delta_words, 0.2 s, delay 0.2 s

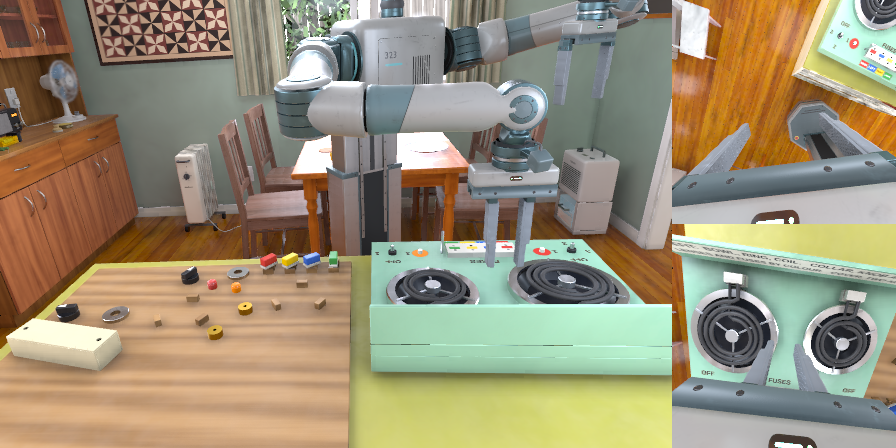R 271 378 679, 1 100 -2, -100 1 9, 37. L 573 177 1095, 0 100 0, -89 0 -46, 128. Base. Camera 507, -2 40 92, 100 5 0

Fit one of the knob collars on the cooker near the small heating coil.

R left 119 down 1 away 10 tipaway 1 cw 1 tipleft 1 L right 0 B500500500
